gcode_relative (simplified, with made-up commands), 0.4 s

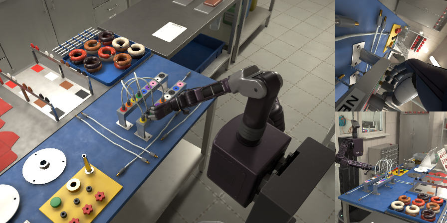R 548 -58 123, 89 29 -35, -32 95 -1, 20, tips 10 22 104, 21 54 105, 3 55 105, -8 36 47, -18 35 43. Base. Camera -148 502 1077, 49 -48 -73, -70 -72 0

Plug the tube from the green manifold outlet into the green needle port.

G91 G1 X1.8 Y0.4 Z11.7 A1.4 B-3.0 C0.0 S21.2
M100 (thumb) 2.0 1.9 0.1
M100 (index) -0.8 -1.0 0.1
M100 (middle) 0.3 -1.6 0.6
M100 (ring) 0.1 -0.5 5.8
M100 (little) 0.8 -2.2 3.7
